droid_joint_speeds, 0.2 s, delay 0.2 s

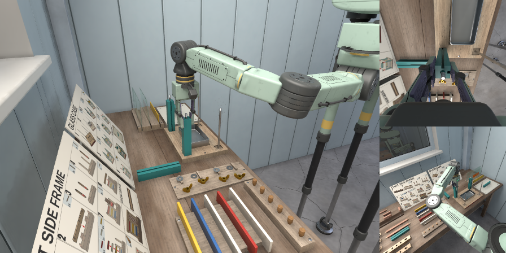R joints -20 93 79 86 -93 -101 24, 751 -216 888, 0 -1 -100, -100 0 0, 29. Torso joints 617. Base. Camera 1004 507 1252, -31 -84 -45, -94 35 -1

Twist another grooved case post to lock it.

[0.00, 0.00, 0.00, 0.00, 0.00, 0.00, 0.00, 1.00, 0.000, 0.000, 0.000, 0.00]
